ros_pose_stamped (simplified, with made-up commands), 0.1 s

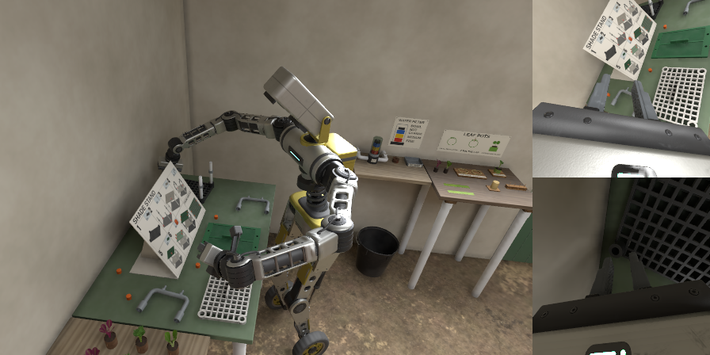R 542 -491 89, 28 -16 -95, -95 5 -29, 25. L 548 299 346, 13 -88 -45, -75 20 -63, 34. Base. Camera 728 998 1073, -37 -75 -55, -91 41 6
right_pose: {position: {x: 0.5417, y: -0.4911, z: 0.0894}, orientation: {x: -0.672, y: 0.722, z: -0.158, w: 0.048}}
right_gripper: {position: 0.0252}
left_pose: {position: {x: 0.5482, y: 0.2990, z: 0.3457}, orientation: {x: 0.388, y: -0.758, z: 0.497, w: 0.166}}
left_gripper: {position: 0.0343}
base: {forward: 0.0000, left: 0.0000, turn_left: 0.000}

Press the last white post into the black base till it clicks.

right_pose: {position: {x: 0.5570, y: -0.4760, z: 0.0752}, orientation: {x: -0.651, y: 0.733, z: -0.145, w: 0.132}}
left_pose: {position: {x: 0.5494, y: 0.3281, z: 0.3572}, orientation: {x: 0.306, y: -0.782, z: 0.533, w: 0.105}}
